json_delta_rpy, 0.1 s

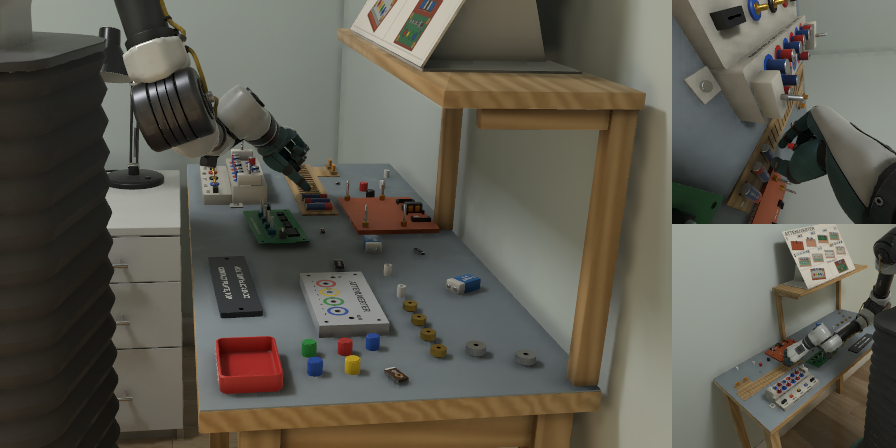R 342 -436 39, 16 -67 -72, 96 27 -4, 6, tips 15 32 124, 16 62 126, 6 43 74, -10 40 66, -21 39 60. Base. Camera -1236 -644 474, 95 9 -31, 10 -99 4

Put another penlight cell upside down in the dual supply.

{"arm": {"position": {"x": 0.1, "y": 0.1, "z": -3.0}, "rotation": {"roll": 0.1, "pitch": 0.0, "yaw": 0.5}, "grip": 0.07}}
